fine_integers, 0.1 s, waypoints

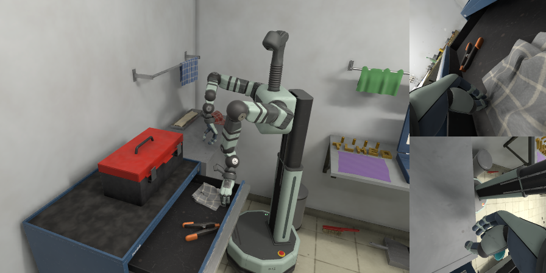R 413 -41 975, 51 26 -82, -85 0 -52, 24, tips 12 21 104, 17 58 105, 3 58 105, -11 58 102. L 364 404 868, -1 0 -100, -37 -93 0, 0, tips 11 -31 105, 18 -41 105, 4 -42 106, -11 -39 102. Base. Camera 543 1453 1734, -7 -90 -44, -100 7 2
41254,-4061,97477,-18808,17378,-2736,2402,1234,2116,10415,1743,5793,10539,333,5764,10545,-1077,5793,10234,36410,40363,86766,30841,-5836,-126,0,1108,-3131,10513,1752,-4123,10518,413,-4224,10554,-1072,-3858,10235,0,0,0

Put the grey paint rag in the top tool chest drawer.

41220,-4100,97493,-18801,17372,-2736,2396,1256,2080,10422,1717,5859,10484,332,5757,10548,-1095,5839,10185,36628,40363,87713,30855,-5833,-120,0,1546,-5644,9447,1611,-2712,9920,417,-3665,10257,-1069,-3901,10229,-12,12,3
